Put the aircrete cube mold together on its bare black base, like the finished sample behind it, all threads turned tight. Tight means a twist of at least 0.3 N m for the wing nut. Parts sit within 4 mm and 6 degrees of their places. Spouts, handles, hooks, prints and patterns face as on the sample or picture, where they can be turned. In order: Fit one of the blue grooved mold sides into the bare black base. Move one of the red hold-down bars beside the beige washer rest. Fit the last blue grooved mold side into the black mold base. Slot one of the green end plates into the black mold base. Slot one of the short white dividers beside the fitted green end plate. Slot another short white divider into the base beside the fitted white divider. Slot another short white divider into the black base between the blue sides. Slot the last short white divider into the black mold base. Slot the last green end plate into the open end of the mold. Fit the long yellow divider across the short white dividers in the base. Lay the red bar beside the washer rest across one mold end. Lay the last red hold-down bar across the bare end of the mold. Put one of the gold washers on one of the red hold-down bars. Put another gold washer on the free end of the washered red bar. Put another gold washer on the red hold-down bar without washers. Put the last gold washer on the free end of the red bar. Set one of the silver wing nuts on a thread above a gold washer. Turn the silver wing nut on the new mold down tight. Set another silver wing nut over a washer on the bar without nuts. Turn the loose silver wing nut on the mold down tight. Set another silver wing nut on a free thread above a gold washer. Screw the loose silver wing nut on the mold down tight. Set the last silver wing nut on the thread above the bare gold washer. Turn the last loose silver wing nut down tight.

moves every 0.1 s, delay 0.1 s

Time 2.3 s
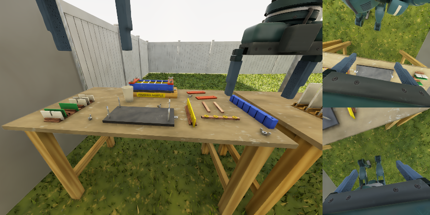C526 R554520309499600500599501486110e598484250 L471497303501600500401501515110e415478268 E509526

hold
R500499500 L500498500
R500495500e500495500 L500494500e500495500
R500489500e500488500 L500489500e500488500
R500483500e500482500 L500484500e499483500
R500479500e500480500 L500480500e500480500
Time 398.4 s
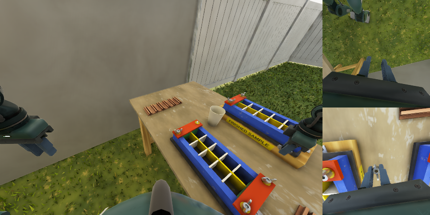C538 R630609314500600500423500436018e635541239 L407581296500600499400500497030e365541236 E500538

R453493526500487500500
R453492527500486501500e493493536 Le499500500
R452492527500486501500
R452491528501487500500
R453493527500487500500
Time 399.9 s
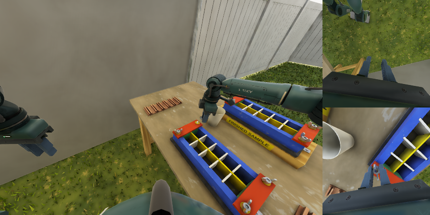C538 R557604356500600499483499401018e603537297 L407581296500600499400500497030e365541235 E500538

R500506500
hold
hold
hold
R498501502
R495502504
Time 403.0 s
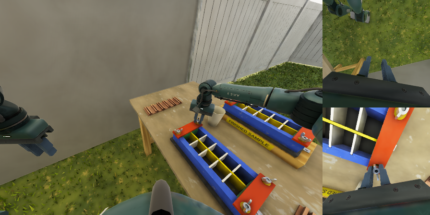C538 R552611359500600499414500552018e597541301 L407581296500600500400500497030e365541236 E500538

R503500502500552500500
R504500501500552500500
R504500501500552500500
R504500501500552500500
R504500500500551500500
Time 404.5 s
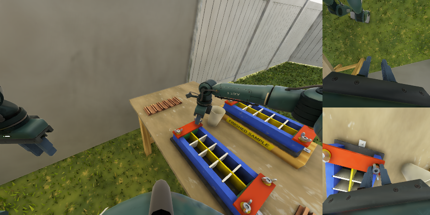C538 R553611359500600500550500587025e597539301 L407581296500600499400500497030e365541235 E500538

hold
hold
hold
R500499500
R499497499
R498495498500498500500
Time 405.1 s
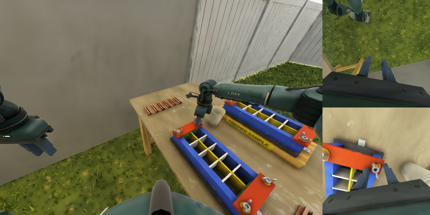C538 R553611359500600500549500587042e597538301 L407581296500600499400500497030e365541236 E500538

R503496493500491500500
R509498488499483500500
R512500488499479500500
R510501490500478500500
R506501488500478500500
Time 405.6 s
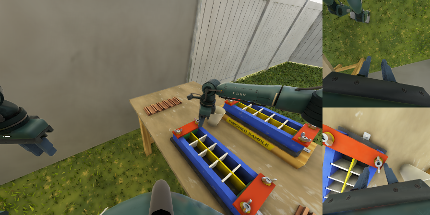C538 R555610355500600499530501595042e601538298 L407581296500600499400500497030e365541236 E500538

R504500485500478500500
R501500488500478500500
R498500490499479500500
R489500493499479500500
R482500495500478500500
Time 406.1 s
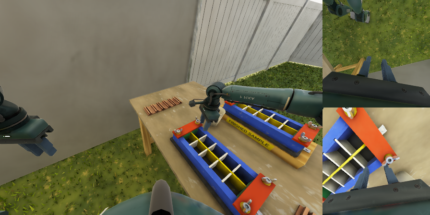C538 R557610349500600499489501599042e606538295 L407581296500600499400500497030e365541236 E500538

R483500498500478501500
R490500503500478500500e493498505
R495501510500478500500e490497507
R496500515500478500500e489501508
R498500515500478500500e491502506
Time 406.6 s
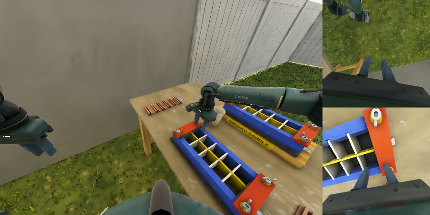C538 R551610350500600499451501587041e602537298 L407581296500600500400500497030e365541236 E500538

R503500516501478500500
R512500519501479500500
R518499523500478500500
R518500521500478500500
R515501513501478500500
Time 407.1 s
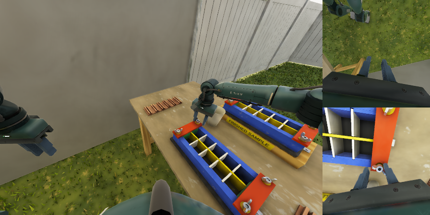C538 R555610359500600499420501560042e598539300 L407581296500600500400500497030e365541236 E500538

R514500504501479500500
R516500500500479500500
R514500498500479500500
R510500495500478500500
R504500487500478500500
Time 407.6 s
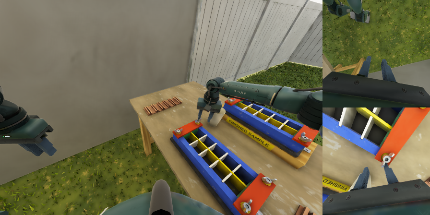C538 R562610362500600499403500524042e600540299 L407581296500600499400500497030e365541236 E500538

R500500481500478500500
R498501484500478499500
R494501491500478500500
R489500497500478500500
R485500500499478500500
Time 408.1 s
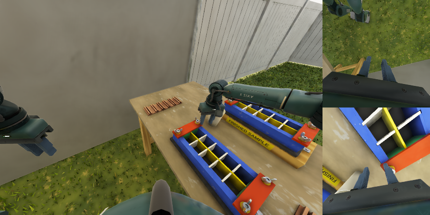C538 R562610356500600500401500484042e605539296 L407581296500600499400500497030e365541236 E500538

R484500503499478500500
R485500507500478500500
R483500516500478500500e480500513
R482500523500478500500e474500516
R485499523500478501500e476501514
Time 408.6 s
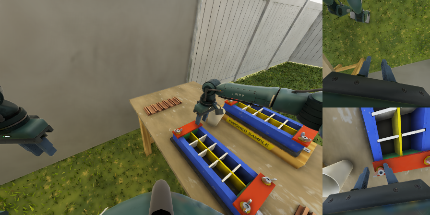C538 R555610359501600499416500446041e598540300 L407581296500600500400500497030e365541236 E500538

R492500518501479501500
R500500516501479500500
R504500516501478500500
R506499513501478500500
R507500507500478500500
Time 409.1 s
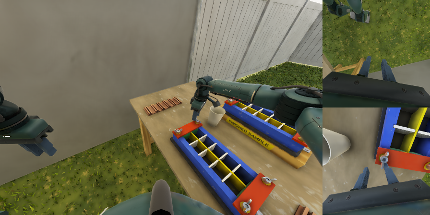C538 R552610369500600499445499417042e589541305 L407581296500600500400500497030e365541236 E500538

R513500500500478500500
R519500496500479500500
R516500494500479499500
R507501492500478500500
R499500489500478500500
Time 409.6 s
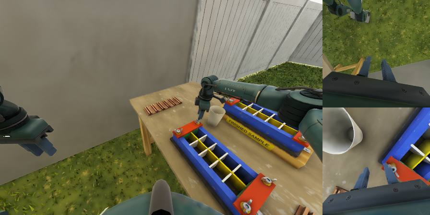C538 R558610369500600499482499402042e592542303 L407581296500600499400500497030e365541236 E500538

R496500485500478500500
R494500486500478500500
R490500488500478500500
R480500489500478500500
R472500489499478500500
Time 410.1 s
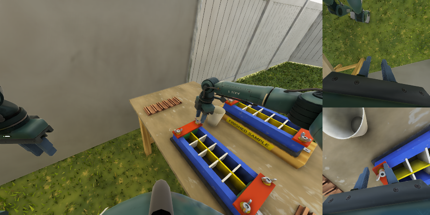C538 R555610363500600500523500403041e596541301 L407581296500600499400500497030e365541236 E500538

R473500492499478500500
R480500497500479500500
R485501504500479500500
R487501508500478500500
R490500509500478501500
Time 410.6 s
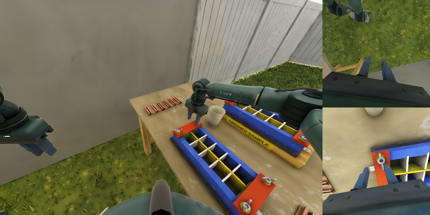C538 R545610360501600499559499420042e591542304 L407581296500600500400500497030e365541236 E500538

R494500509500478501500
R503500513500479500500
R509500516501479500500
R511500513501478500500
R510500505500478500500
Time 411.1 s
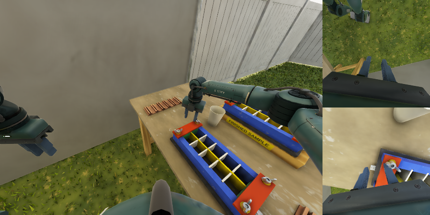C538 R543611366500600499586500450042e587543306 L407581296500600500400500497030e365541236 E500538

R511500497500478500500e509496496
R513500492500478500500
R512500490500478499500
R509501487500478499500
R505501483500478500500
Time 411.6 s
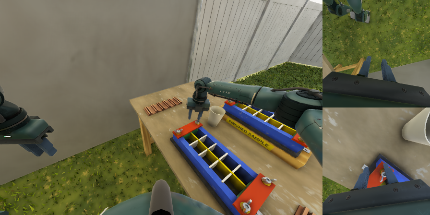C538 R549611365500600499599500488041e591542304 L407582296500600500400500497030e365541235 E500538

R503500480500480500500
R501500485499488500500
R500500493499496500500
hold
R499500499500500500500
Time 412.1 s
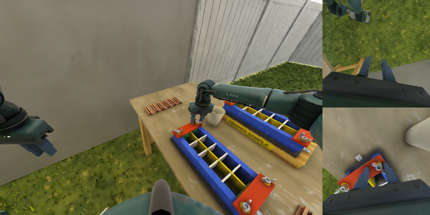C538 R550611358500600499599500516042e597542301 L407581296500600499400500497030e365541235 E500538

hold
hold
R500500500
hold
R504500503
R507500505500500500460
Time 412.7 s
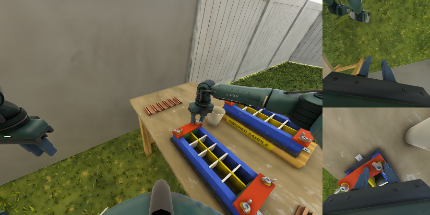C538 R550611358500600500599500516042e597542301 L407581296500600499400500497030e365541235 E500538

R506500504500500500460
R502500501500500500460
hold
R500500500
hold
